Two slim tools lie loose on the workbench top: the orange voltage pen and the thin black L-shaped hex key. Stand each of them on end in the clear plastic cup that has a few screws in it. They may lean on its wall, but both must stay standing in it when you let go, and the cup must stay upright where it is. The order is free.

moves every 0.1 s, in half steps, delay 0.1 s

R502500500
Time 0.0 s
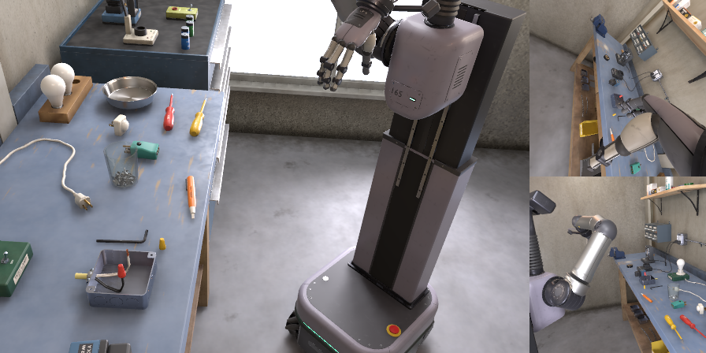C537 R543594451500600500428500430081t513490603i518589604m503590605r489590602e532559538

Rm500499500
Ri498500500m500484499r500491501
Ri496500500m500463488r500464495
Ri496500500m501452468r502446473
Ri497500500m502462463r502455456
Rm502482471r502477459
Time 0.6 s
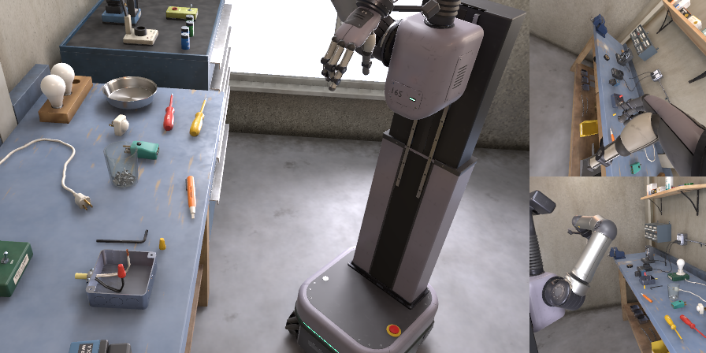C537 R543594451500600500428500430074t513490603i515589604m503564600r489568602e532559538

Rm501495487
Rm500498494r500500493
Rm500500496r500500497
R502504500
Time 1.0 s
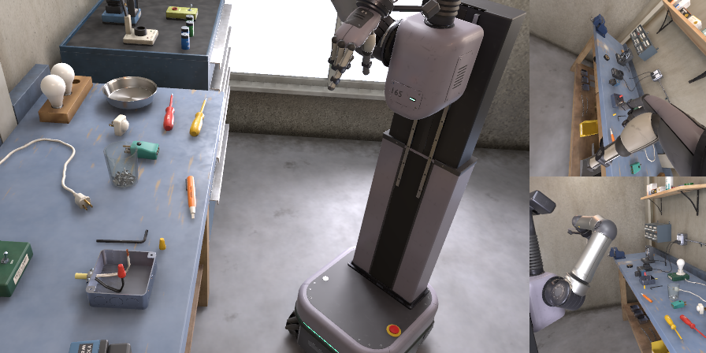C537 R543594451500600500428500430061t513490603i513589604m505537566r491533558e532559538

R502518500e500518500
R502536500e500536500
R502554500e500552500
R502564498e498558500
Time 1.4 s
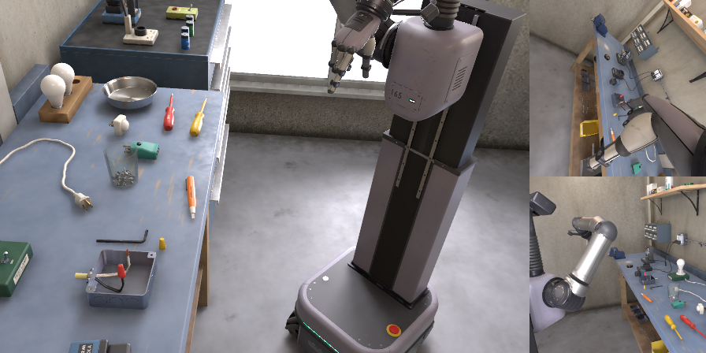C537 R543596451500600500428500430061t513489603i513589604m505537563r491533556e532561538

R502562498e498558500
R502556500e500556500
R502544500e502554500
Re502538500
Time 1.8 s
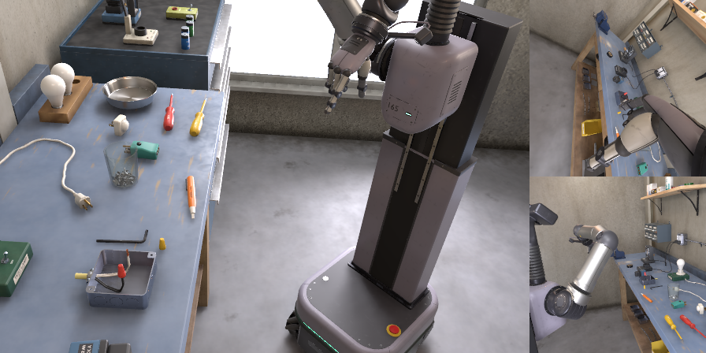C537 R543607450500600500428500430061t513489603i513589604m505537563r491533556e532570538

hold
R502502500
hold
hold
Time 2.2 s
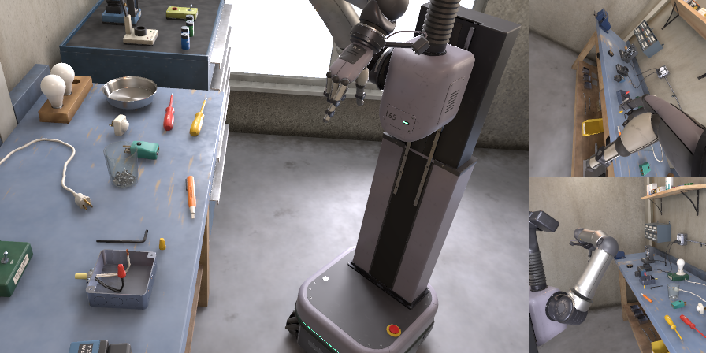C537 R543610451500600500428500430061t513489603i513589604m505537563r491533556e532575538

R465512492496506500500t500508501i499493501
R429524484492512500500t500511498i499489497
R394536476488520499500t500512495i500487493
R376544473484526499500t500512488i500487486
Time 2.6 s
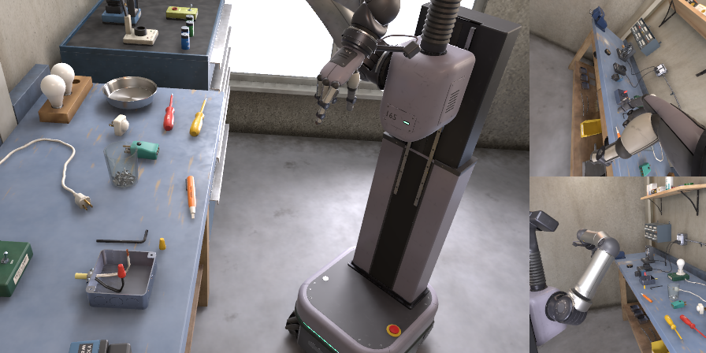C537 R537612449500600497426498433047t513498604i512579604m505537563r491533556e531576538

R372550471482528499500t500511488i501490489
R370554472482530499500t501511491i501490493
R372558471482530499500t501511496i501490499
R372560471482530499500t501510498i501489500
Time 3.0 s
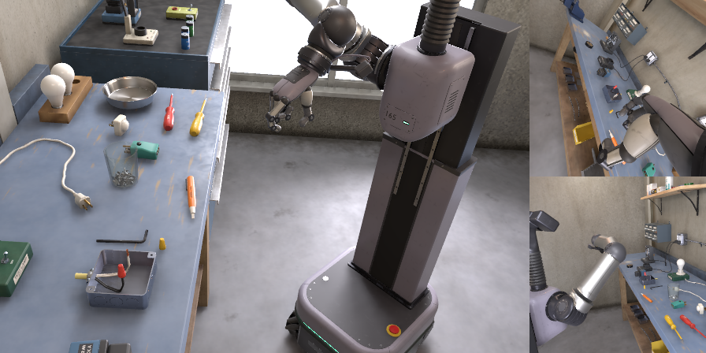C537 R516620444500599488416494446027t513512591i513566591m505537563r491533556e525582538

R374562471482530499500t500503500i500499500
R374564473482530499500t500504499i500498499m500500498r500501499
R376568473482530499500t500502500i500498500m500500499r500501500
R378570473480530501500t500501500
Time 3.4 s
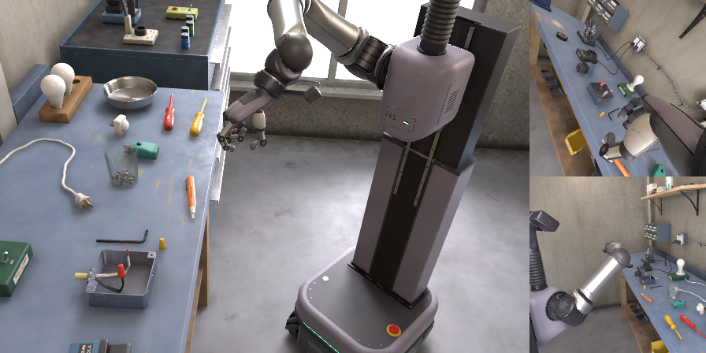C537 R495631439499598478408490461017t514519590i514560591m505537562r491534555e520589535

R380572473480530501500t500503500m500500501
R382574473480528501500t500501499i500498499
R386580473482528499500t501505499i501495498m500500499r500500498
R388584475482530499500t500499500i500499500m500500501r500499500
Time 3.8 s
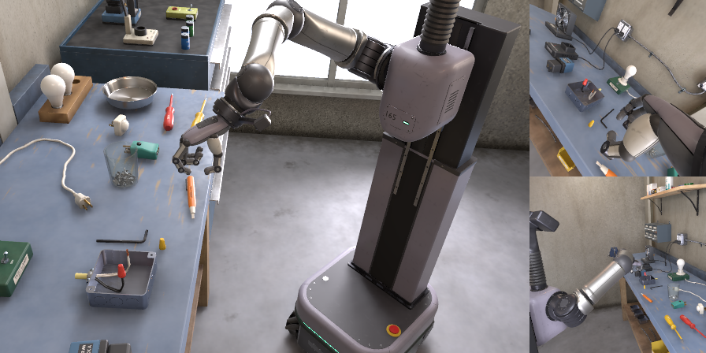C537 R475643434495595469403488478013t514521590i514556591m505537562r491534555e517598528

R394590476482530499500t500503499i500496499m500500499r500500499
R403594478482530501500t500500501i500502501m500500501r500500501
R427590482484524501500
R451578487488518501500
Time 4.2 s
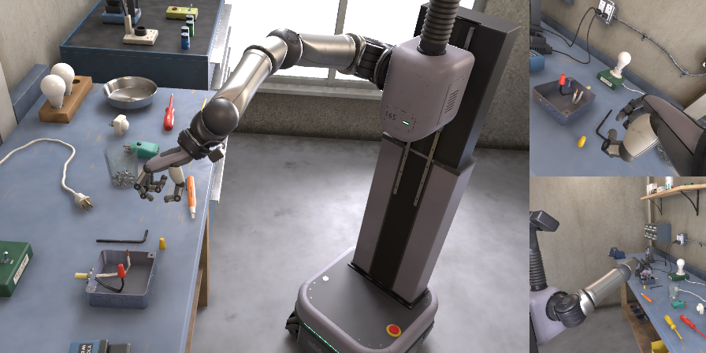C537 R457657430490592461401488496010t514523590i515554591m505537562r491534555e517611518

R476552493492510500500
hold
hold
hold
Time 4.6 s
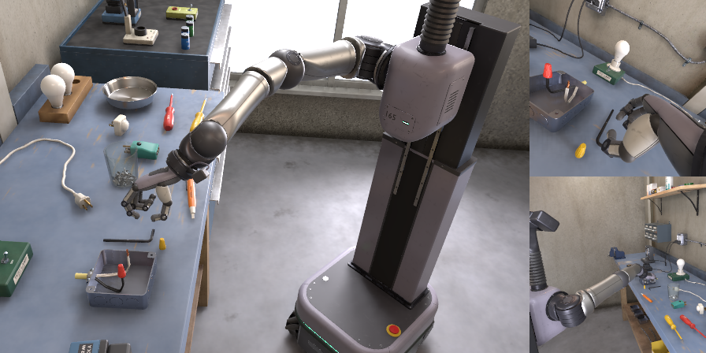C537 R452666429488590458401488502011t514523591i515556591m505537562r491534555e519621512

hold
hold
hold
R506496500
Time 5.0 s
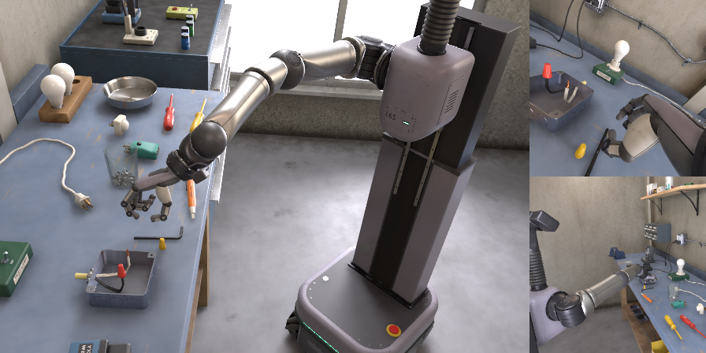C537 R452666429488590458401487502011t514523591i515556591m505537562r491534555e519621512

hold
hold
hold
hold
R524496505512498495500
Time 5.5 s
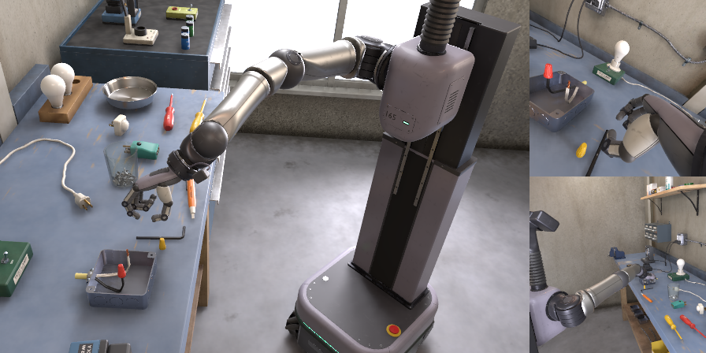C537 R453666429488590458401488502011t514523591i515556591m505537562r491534555e519621512

R547494511525496490500
R573492518537494486500
R587492521541492486500
R581496519539492486500
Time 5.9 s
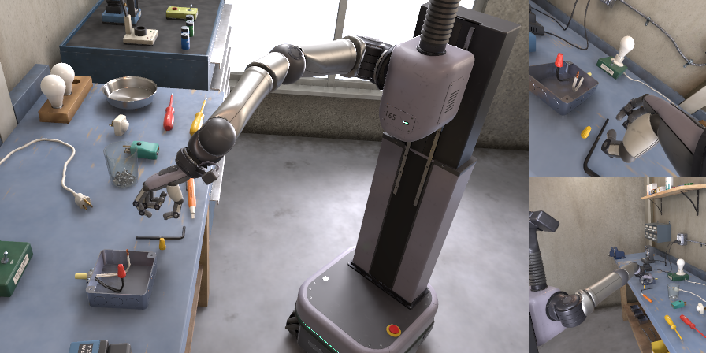C537 R460666431493595470400493499011t514523591i515556591m505537562r491534555e520618513

R567500516533492488500
R543502510521496491500
R522500505512498495500
hold
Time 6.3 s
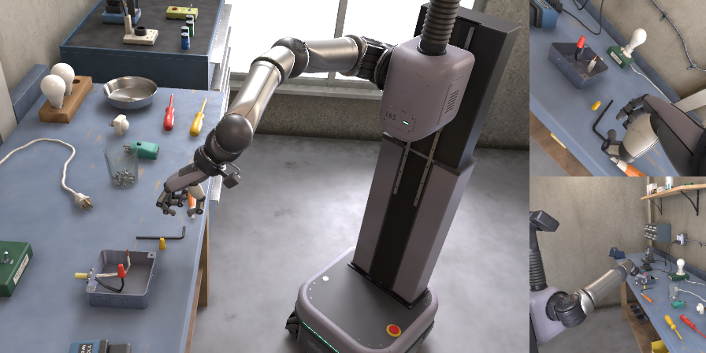C537 R469666434500599486400499494011t514523591i515556591m505537562r491534555e521614512

hold
hold
R504522502
R504546502500498500500
R506560502
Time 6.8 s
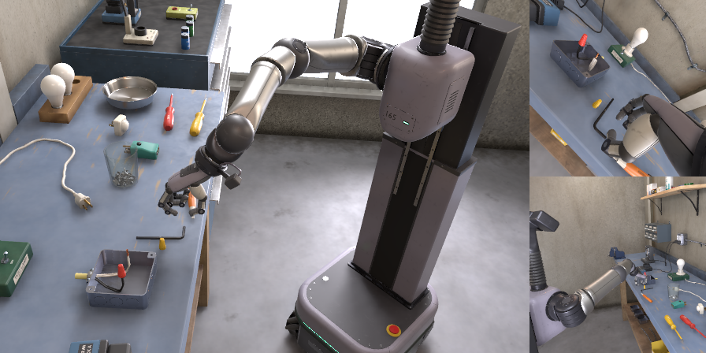C537 R470666434501599488400500494011t514523591i515556591m505537562r491534555e521614512

R504556502
R504544502
R504534502
hold
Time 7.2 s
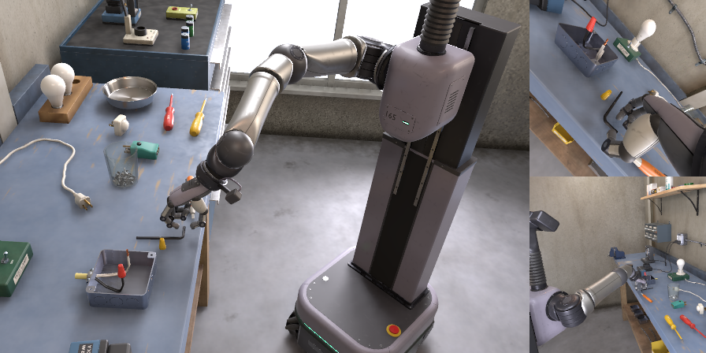C537 R471676434501599488400500493011t514523591i515556591m505537562r491534555e520618512

R502510500
hold
hold
R502500500
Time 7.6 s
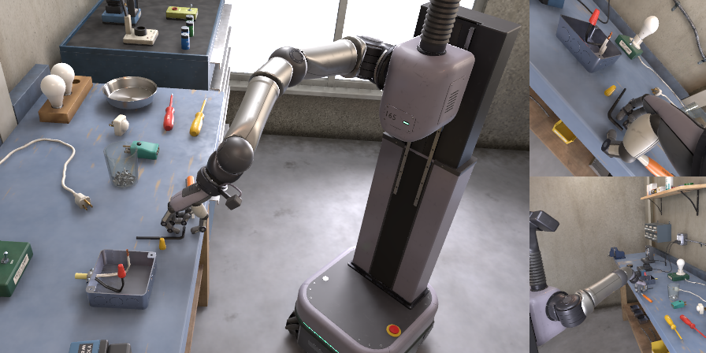C537 R471678434501599488400500493011t514523591i515556591m505537562r491534555e520619511

Rt500499500
R502502500
R502506500
R502506500
Ri499501501
R502506500
Rt500499501
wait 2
R502504500t500504501i500496501
R502500500
Ri501495501
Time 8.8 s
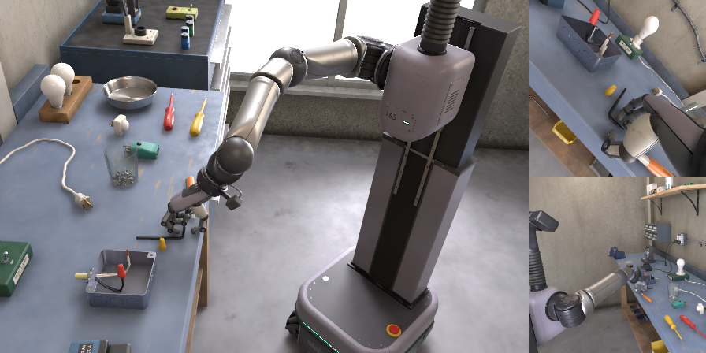C537 R471678434500599488400500493011t514523590i514556591m505537562r491534555e520619511

Rt501503500i501495500
Ri501495500
Rt500502500i500495500
Rt500502500i500495500
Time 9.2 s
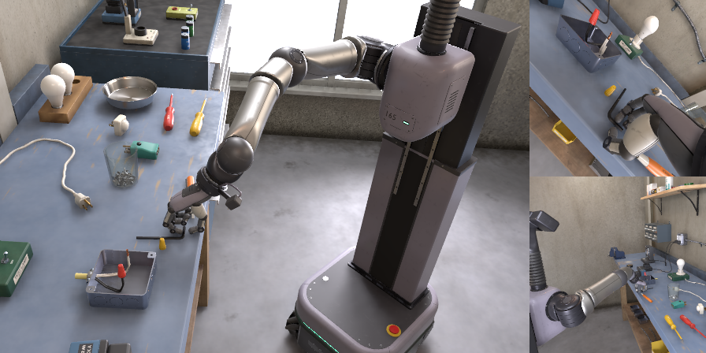C537 R471678434501599488400500493003t515527590i516550592m505537562r491534555e520619511

Rt500502500i500495500
Rt500503500i501495500
Rt500504500
Rt500501500i500500501
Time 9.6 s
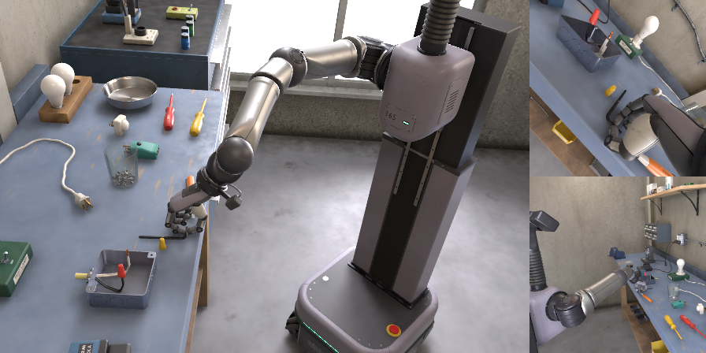C537 R471678434501599488400500493000t515529590i516545592m505537562r491534555e520619511

Rt500502499i500497498m500500499
Rt500503498m500500498r500500498
Rt501504498i501495497m500500497
Ri501496498r500500498
Rm500500498r500500498
R502496500m500500498r500500498
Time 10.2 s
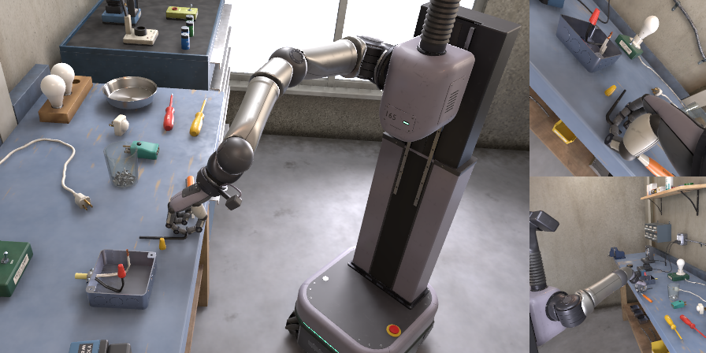C537 R471678434501599488400500493000t515530590i516543591m505537560r491534553e520619511

R502490500t500505498i500495497m500500498r500500498
R498482504
R491474511500496500500t500506498i501494497m500500498r500501498
R479470523500486500500t501507497
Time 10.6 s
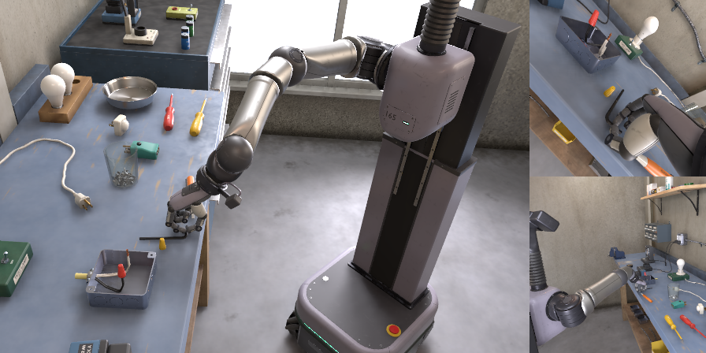C537 R470677435501599488400500493000t515530590i516543591m505537558r491534551e520619512

R470470536500472500500i502493496m500500498r500501498
R463474548500462500500t501508496i502492495m500501498
R461478556500454500500t501507497i502493495r500501498
R463482560500452500500t500504498i501495497m500500498
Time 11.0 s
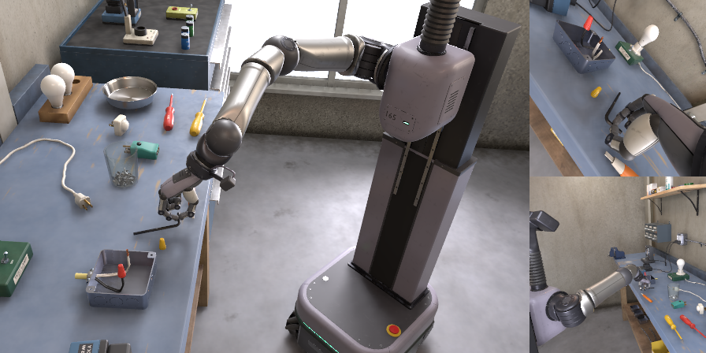C537 R465673440503599488402500478000t515531590i516543592m505537555r491535549e516615519

R466490562500450500500m500500498
R468496562500450500500
R470504564498450500500
R474510562498452500500
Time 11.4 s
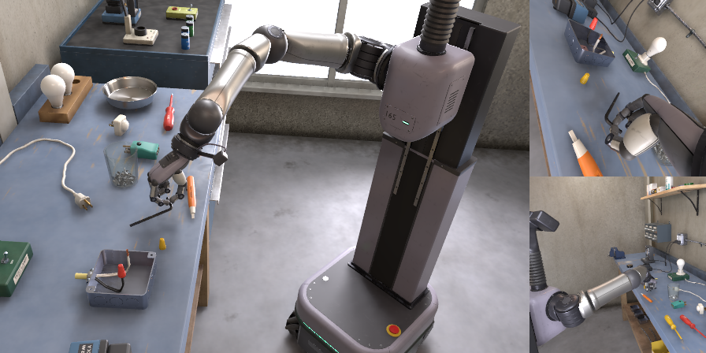C537 R459672450506599490412501452000t515531590i516543592m506537553r491536548e510615532

R478518561500452500500
R485520553500456500500
R490520541500464502500
R496518526500476502500
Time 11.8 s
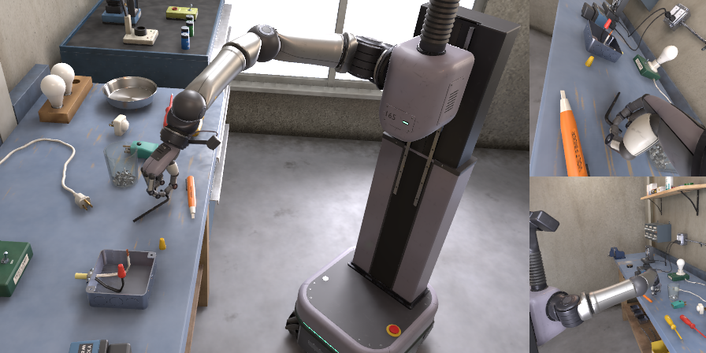C537 R456675460509599491427500431000t515531590i516543592m506538553r491536548e506619543

R499518514500486500500
R502516504
R502510502
hold
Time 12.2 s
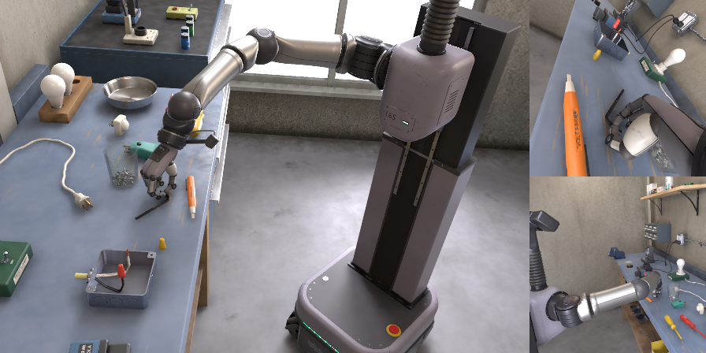C537 R455678462509599492434500425000t514531590i516543592m506538553r491536548e505622546

hold
Rt501504499i501496498
R502496500t500501499i500499499
Rt500499500i500501500
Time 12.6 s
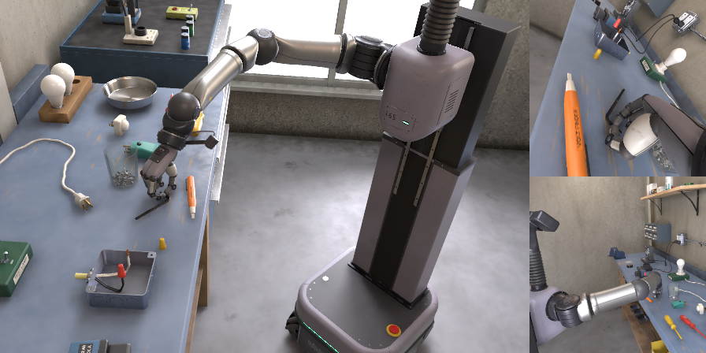C537 R455678462509599492434500425000t515531590i516543592m506538553r491536548e505622546

Rt500498500i500502500
Rt500496500i500504500
R504498500t500495500i499505500
Rt499491500i498512500m500499504r500499503
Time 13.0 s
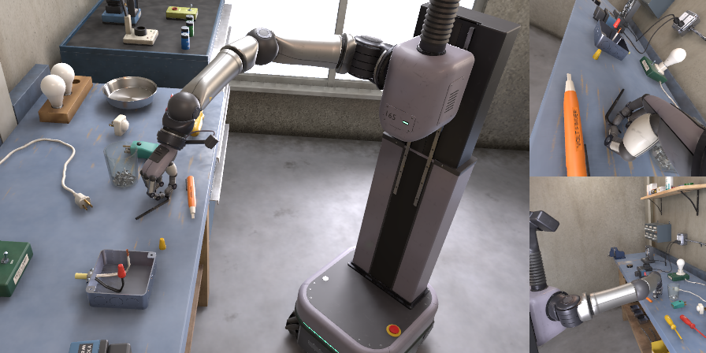C537 R455678462509599492434500425001t514528590i516546592m506537553r491536548e505622546

Rt500495501m500500505r500499504
Rt500498500m500500505r500499504
Rm500500505r500499504
R502492500m500500504r500499504
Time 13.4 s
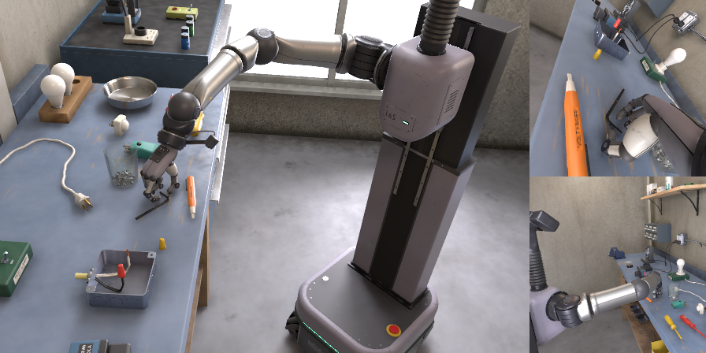C537 R455678462509599492434500425012t514522591i514556592m506537558r491535552e505622546

R502482500m500500504
R502476500498508500500
R504478500498524500500
R504482498496538500500
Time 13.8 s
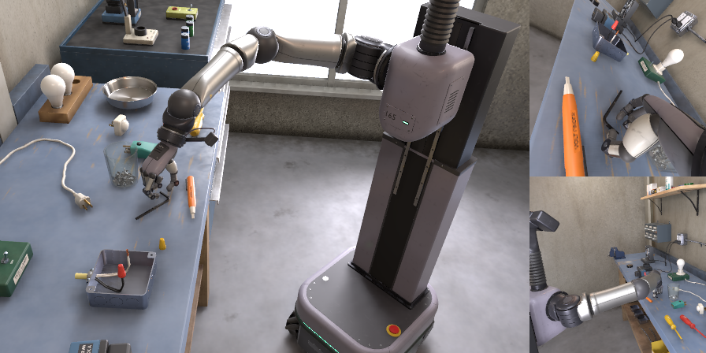C537 R455676462509599492433500426011t514523590i514557592m506537562r491534555e505621546

R506484496496548500500
R506484496496550500500
R506484496496552500500
R506484496496552500500
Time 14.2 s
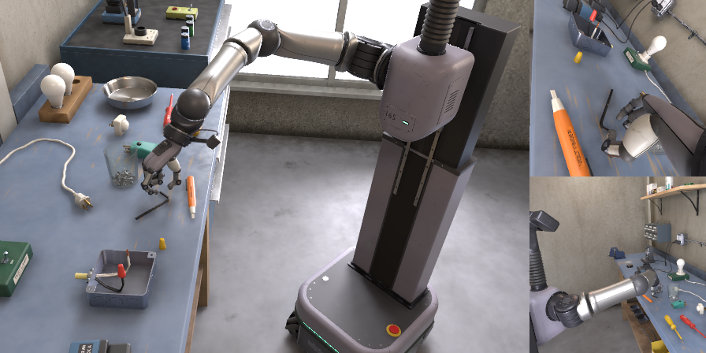C537 R455674462507599487416499446011t514523590i514557592m506537562r491534555e506616546

R506484496496552500500
R506484494496552500500
R506482494496552502500
R506484494496552502500
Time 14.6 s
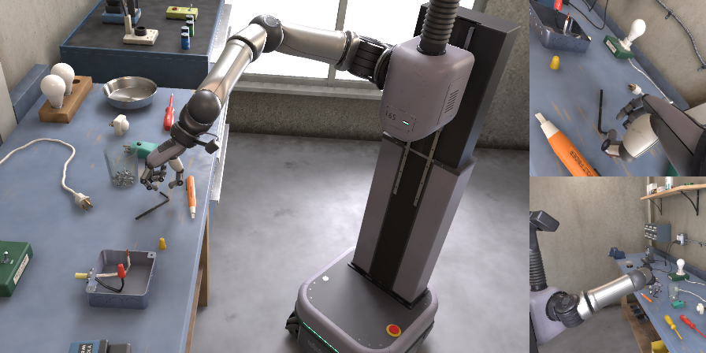C537 R456671461503599484404498473011t514523590i514557592m506537562r491534555e507612543

R506484496496550500500
R506484494494550500500
R506484494494550500500
R508484494496552500500
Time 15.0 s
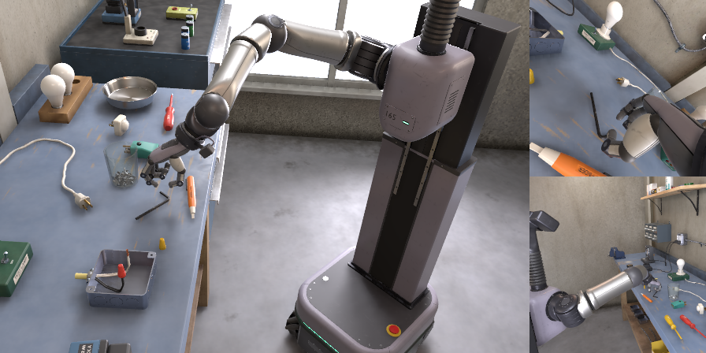C537 R456669460498598481400498498011t514523590i514557592m506537562r491534555e509610537

R508484494496552500500
R508484494496552500500
R508484494496550500500
R508486494496550500500
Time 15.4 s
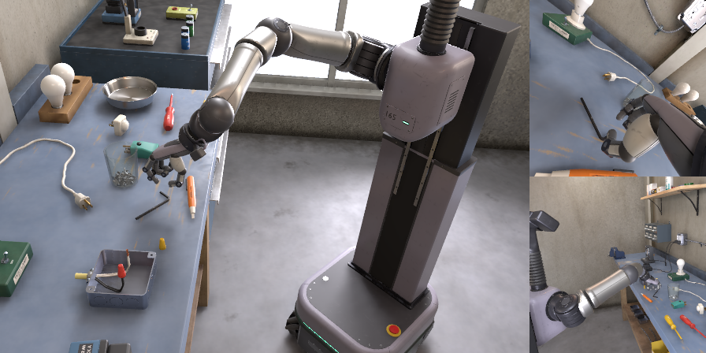C537 R457667459492598480405498530011t514523590i514557592m506537562r491534555e512609530

R508490492496550500500
R508496494496548500500
R508500494496544500500
R506502498498532500500
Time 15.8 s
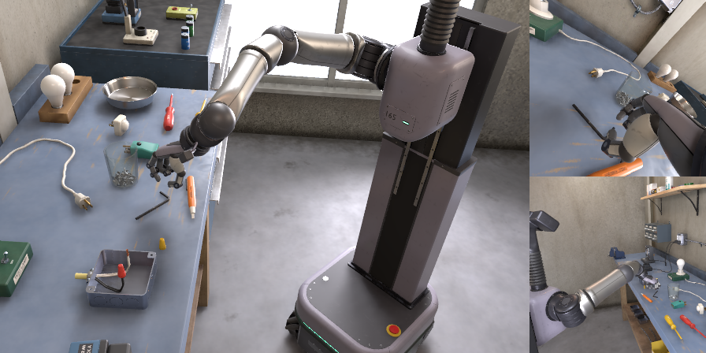C537 R457666458487597480416500555011t514523590i514557592m506537562r491534555e515611522

hold
R502500500500508500500
hold
hold
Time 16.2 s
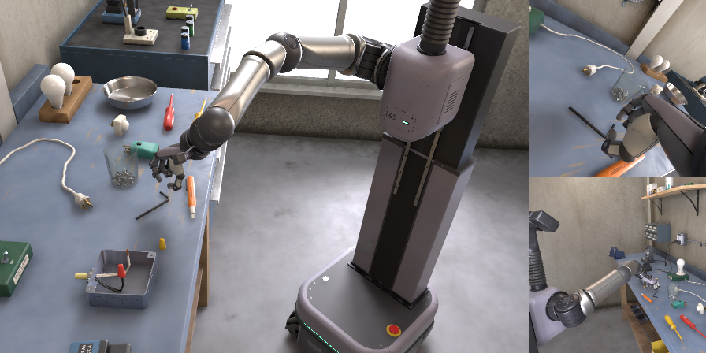C537 R457666457485597481423500564011t514523590i514557592m506537562r491534555e517613518

hold
R502522500
R500546500
R500558500
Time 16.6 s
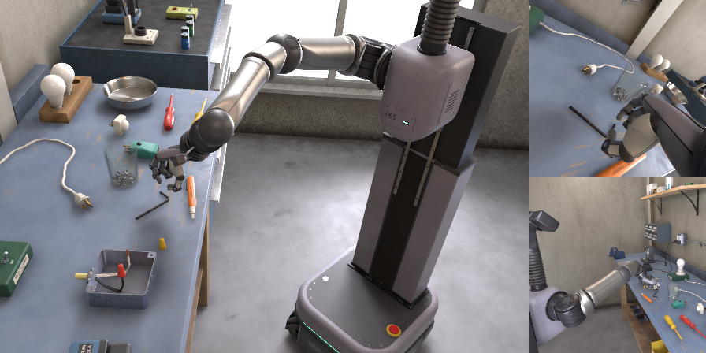C537 R457668457485597481423500564011t514523590i514557592m506537562r491534555e517614517

R500556500500498502500
R502544500
R502534500
R502520500
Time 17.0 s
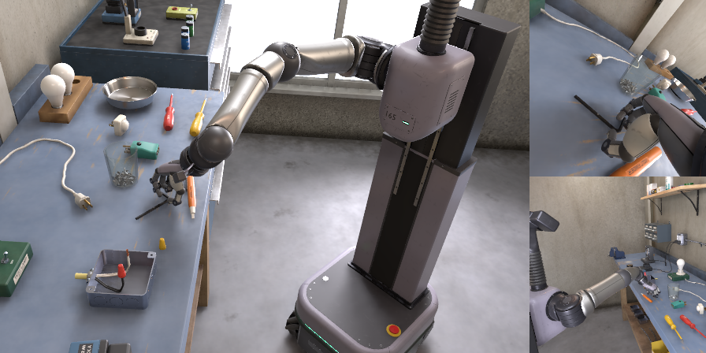C537 R457677457484597481423500564011t514523590i514557592m506537562r491534555e517618516

hold
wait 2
R504502500t500504500i500495500
R504500500
R502498500
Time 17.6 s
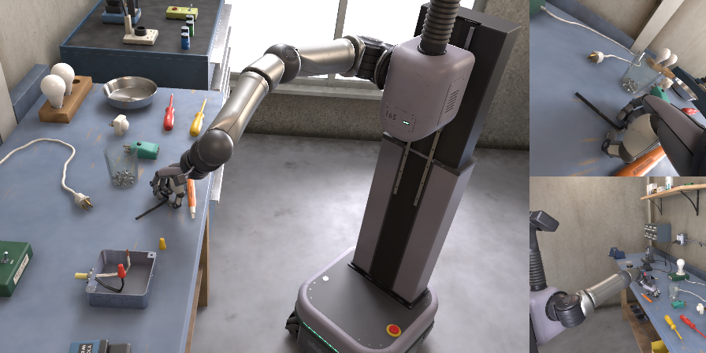C537 R457678457484597481423500563011t514523590i514556591m506537562r491534555e517619516

Ri501495500
Ri501495500
Rt500498500
Rt500497500i500495500
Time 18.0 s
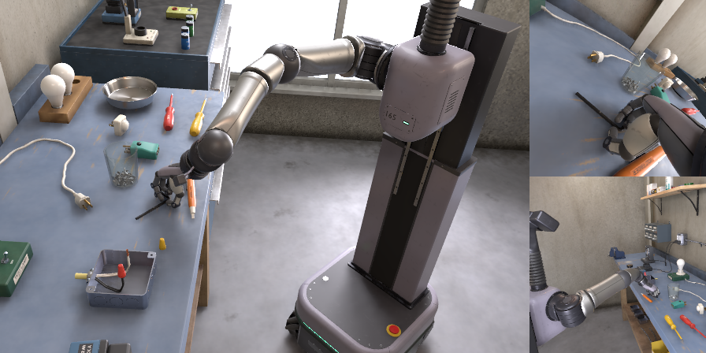C537 R457678457484597481423500563005t514527590i515551591m506537562r491534555e517619516

Ri500495500
hold
Rt500501500i500499499
Rt501505499i501498498m500500498r500500498
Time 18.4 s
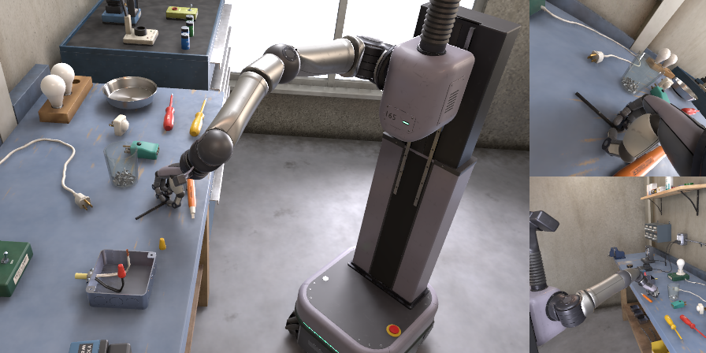C537 R457678457484597481423500563004t514524590i516544592m506537562r491534555e517619516

Ri501498498m500500497
Rt501505498i501497498r500500498
Rt500505499i500496499m500500497r500500498
Rm500500497r500500498
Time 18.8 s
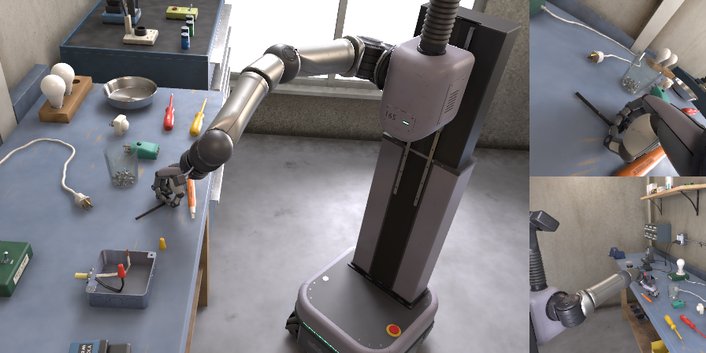C537 R457678457484597481423500563000t515528589i517543590m506537560r491534553e517619516

Rt500506498i500495498r500500498
R504494500t500507498i501494497m500500497r500500498
R504484500t500507497i501493496r500500498
R502470500502500500500m500500498r500500498
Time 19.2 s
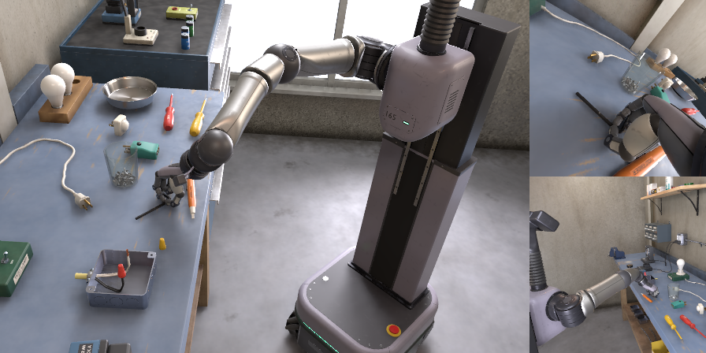C537 R457678457484597481423500563000t515529590i516543591m506537557r491534551e517619516

R502458502506496500500t500508496i501492495m500500498r500501498
R500444502514488501500t501508497m500500498r500501498
R498434502524480501500m500500498r500501498
R494426504532472502500m500501498
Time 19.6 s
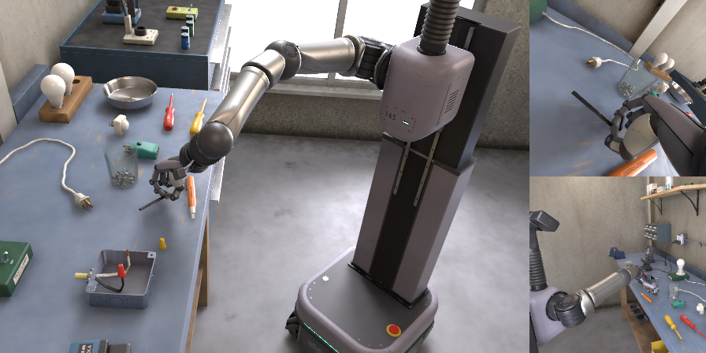C537 R457673457485598484421498562000t514529590i518542591m506537554r491535549e517617516

R490422505536468502500t502508496i501492494r500501499
R486424509538466504500i501491494r500501499
R483424511538466504500
R481430515540466504500t501509496
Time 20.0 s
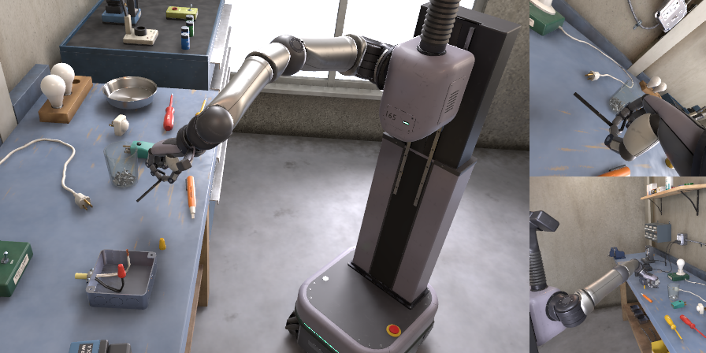C537 R455661459485599500412487546000t515530590i516542592m506538552r491536547e520613514

R477432517540466504500i502491493
R473438520540466504500t501510495i502490493
R471444520538466504500
R469448520538466502500
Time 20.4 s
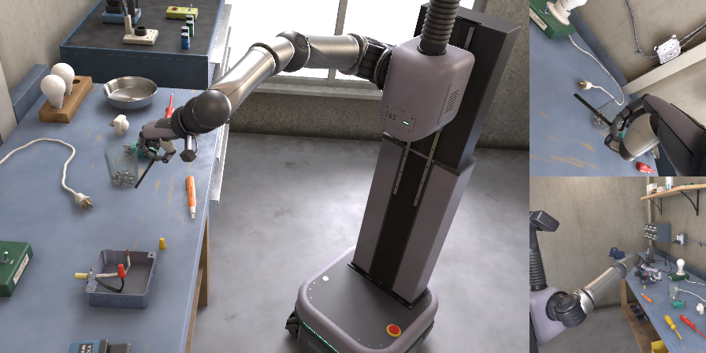C537 R451652461482597517406478528000t515530590i516542592m506538552r491536547e521610513

R467452522540466502500
R465456522540466504500
R465460522540466504500
R465464524538466504500
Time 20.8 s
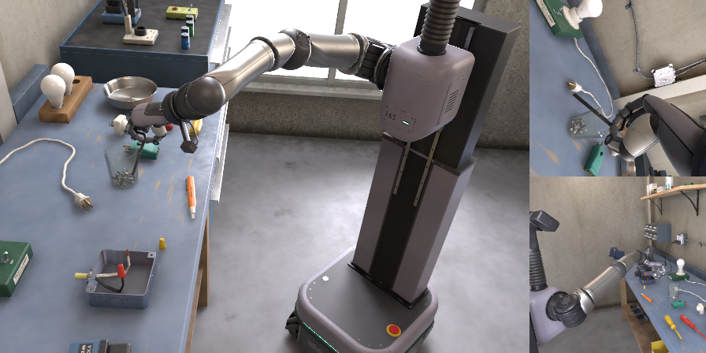C537 R445643466475590536404473501000t515530590i516542592m506538552r491536547e522609513

R465468524538466504500
R467472524538466504500
R467476524540466502500
R467480522540466502500
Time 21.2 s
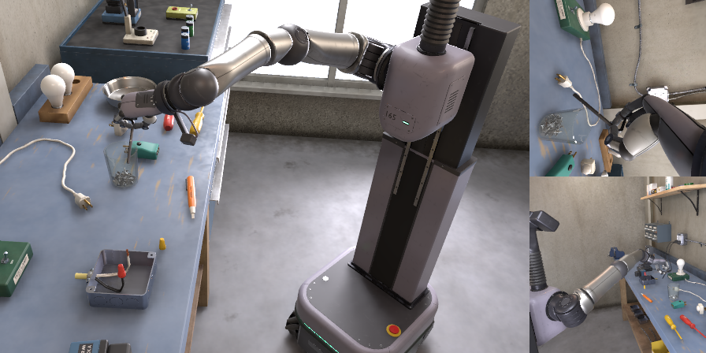C537 R439637470466580549406474476000t515530590i516542592m506538552r491536547e520607516

R467482522540466502500
R469484522538466504500
R471486522538466504500
R473490520538466504500
